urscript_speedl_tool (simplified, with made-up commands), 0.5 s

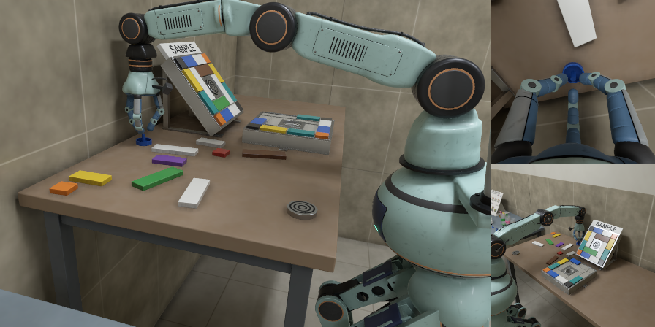R -262 279 968, 1 100 0, -87 0 -50, 22, tips 0 -18 147, 17 10 147, -17 10 147. Base. Camera 328, 2 36 93, 100 -6 0

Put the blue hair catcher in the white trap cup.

speedl(in_tool([0.000, 0.000, 0.036, 0.00, 0.00, 0.00]), a=5)
rq_move(255)
set_thumb([0.000, 0.014, -0.006])
set_index([-0.016, -0.009, -0.008])
set_middle([0.015, -0.009, -0.006])
set_base([0.000, 0.000, 0.000])
